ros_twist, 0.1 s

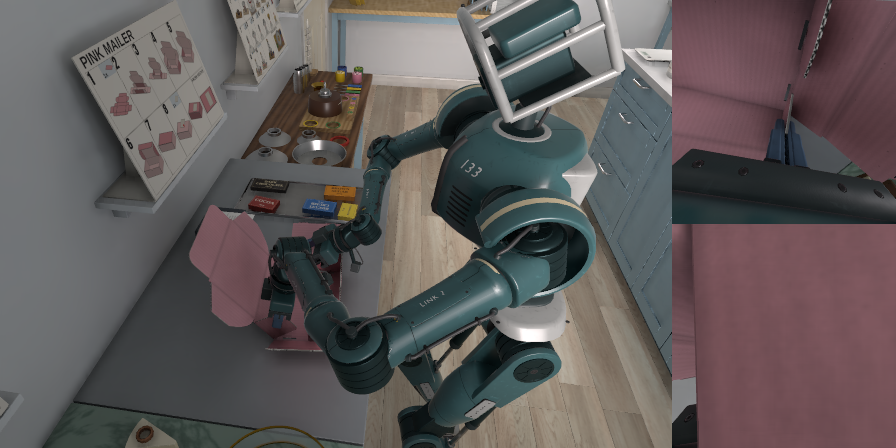R 467 -121 50, 84 -8 -54, 9 100 0, 66. L 487 107 67, 21 1 -98, -1 100 0, 2. Base. Camera 338 769 869, 2 -78 -62, -100 -3 0

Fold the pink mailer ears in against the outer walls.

right_twist: {linear: {x: 0.000, y: 0.000, z: 0.000}, angular: {x: 0.00, y: 0.00, z: 0.00}}
right_gripper: {position: 0.066}
left_twist: {linear: {x: -0.006, y: 0.001, z: -0.006}, angular: {x: 0.04, y: -0.14, z: 0.08}}
left_gripper: {position: 0.000}
cmd_vel: {linear: {x: 0.000, y: 0.000}, angular: {z: 0.00}}
